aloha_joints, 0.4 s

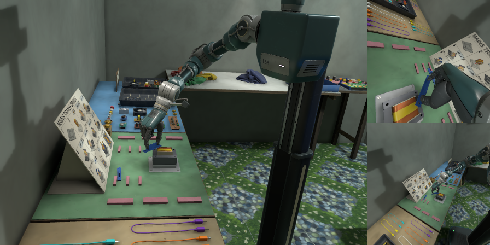R joints 2 64 -35 112 39 -37 20, 429 -245 111, 1 1 -100, 92 40 1, 27, tips 15 18 125, 15 75 125, 6 44 67, -10 41 60, -21 40 55. Torso joints 869. Base. Camera 898 802 644, -47 -81 -35, -88 48 7
[0.042, 1.111, -0.612, 1.949, 0.687, -0.654, 0.356, 0.28, 0.015, 0.018, 0.125, 0.015, 0.075, 0.125, 0.006, 0.044, 0.067, -0.010, 0.041, 0.060, -0.021, 0.040, 0.055, 0.869, 0.000, 0.000, 0.000]

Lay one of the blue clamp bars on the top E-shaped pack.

[-0.385, 1.005, -0.274, 2.142, 0.161, -0.966, 1.059, 0.13, 0.015, 0.023, 0.124, 0.016, 0.070, 0.125, 0.006, 0.044, 0.067, -0.010, 0.041, 0.060, -0.021, 0.040, 0.055, 0.869, 0.000, 0.000, 0.000]
